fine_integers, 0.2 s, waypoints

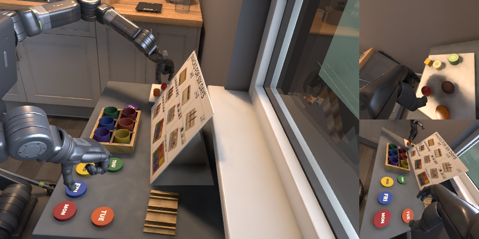R 442 -346 142, 0 0 -100, 64 77 0, 62, tips 15 8 124, 24 85 126, 6 85 126, -10 40 66, -21 39 59. L 631 340 59, 1 1 -100, -75 -66 -1, 26, tips 15 -18 124, 15 -75 125, 7 -44 74, -10 -40 66, -21 -39 60. Base. Camera 597 -821 641, 8 82 -56, 100 -5 8
44201,-34564,14152,10616,29548,63,6194,1516,816,12448,2360,8494,12578,600,8527,12572,-1020,3995,6597,-2121,3936,5916,63125,33971,5874,-28566,12834,-68,2598,1463,-1848,12403,1519,-7510,12548,651,-4382,7399,-1018,-3998,6601,-2120,-3929,5957,0,0,0

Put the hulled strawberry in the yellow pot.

44205,-34557,14155,10612,29544,59,6193,1525,739,12449,2357,8541,12574,596,8544,12574,-1026,3986,6595,-2158,3937,5851,63099,33914,3684,-28568,12822,-70,1861,1563,-2348,12403,1519,-7011,12548,649,-4377,7403,-1029,-4047,6561,-2072,-3933,6008,-5,8,1
